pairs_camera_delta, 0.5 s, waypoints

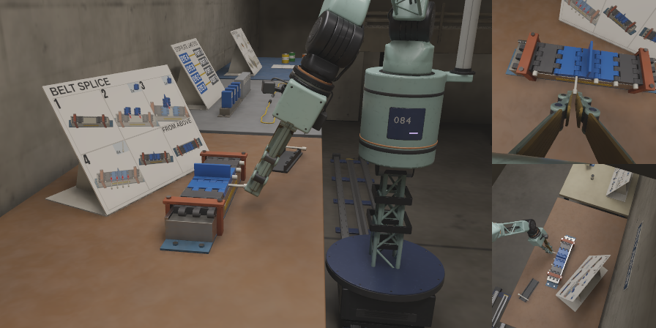R 22 42 1025, -44 83 36, 16 -32 93, 9. Base. Camera 433, 0 -95 -32

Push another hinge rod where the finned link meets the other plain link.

position x=-30 y=-2 z=+3 rotation rx=-0.1 ry=-0.3 rz=+0.2 grip=-9 | base forward=+0 left=+0 turn_left=+0.0
